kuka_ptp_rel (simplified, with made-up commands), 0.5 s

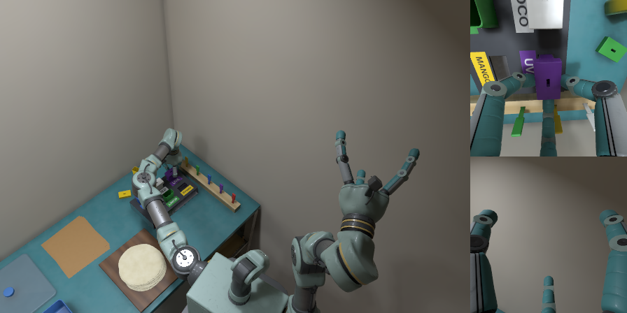R joints 164 -16 33 57 33 -147 165, 230 -145 982, 96 21 18, 27 -86 -44, 142, tips 0 -82 147, 71 41 147, -71 41 147. L joints 98 68 -103 60 -121 106 67, 472 631 109, -2 5 -100, -32 95 5, 33, tips 0 25 146, 23 -14 146, -20 -12 146. Torso joints 381. Base. Camera -350 -123 1533, 58 29 -76, 52 -85 7

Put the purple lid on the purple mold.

L: GRIP(40.5)
L: SET_thumb({thumb_x -1.0, thumb_y 17.4, thumb_z 5.9})
L: SET_index({index_x 18.9, index_y -13.3, index_z 9.0})
L: SET_middle({middle_x -16.2, middle_y -9.3, middle_z 5.6})
